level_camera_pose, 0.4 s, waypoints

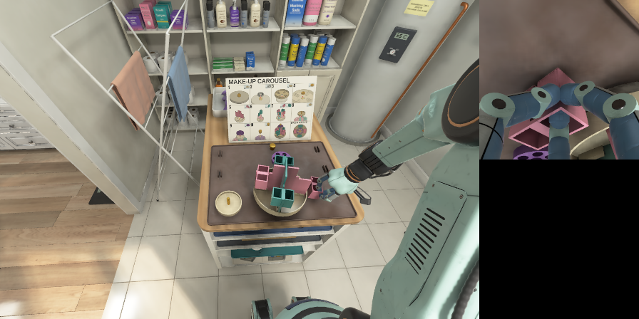R 312 628 363, -26 96 12, -95 -23 -19, 0, tips 0 -7 146, 6 4 146, -8 5 146. Base. Camera 1533, 0 76 64, 100 0 0
R578657341474596512405477481000t500500500i500500500m500500500 B500500500

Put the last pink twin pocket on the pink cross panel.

R580647333475596512405477481014t500518489i478487483m523487483 B499500500
